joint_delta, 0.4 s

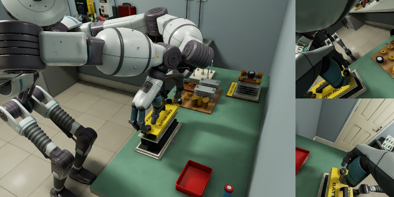R joints 155 21 -119 94 111 -108 172, 724 -110 143, 0 0 -100, -35 -94 0, 32, tips 21 31 153, 34 84 155, 9 84 155. L joints 138 24 -99 77 130 -112 -128, 731 80 143, 0 -1 -100, 100 -9 0, 32, tips 21 -31 153, 33 -84 155, 9 -84 154. Torso joints 265. Base. Camera 1040 -680 674, -40 74 -54, 89 45 -5

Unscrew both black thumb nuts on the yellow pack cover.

R493499497501495507502500t500500500i500500501m500500500 L511498471501511518486501t500500500i500500501m500500500 T502 B500500500
